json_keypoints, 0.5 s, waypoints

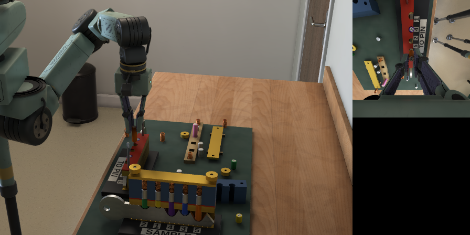R 522 -40 147, 0 0 -100, -99 15 0, 12. Base. Camera 616 -1220 744, 1 90 -44, 100 0 2
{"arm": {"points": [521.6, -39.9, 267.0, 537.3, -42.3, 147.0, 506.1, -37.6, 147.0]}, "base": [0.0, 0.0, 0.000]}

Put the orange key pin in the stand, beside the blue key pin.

{"arm": {"points": [522.3, -39.4, 261.0, 536.2, -41.6, 141.1, 508.6, -37.4, 141.0]}, "base": [-0.1, 0.1, 0.000]}
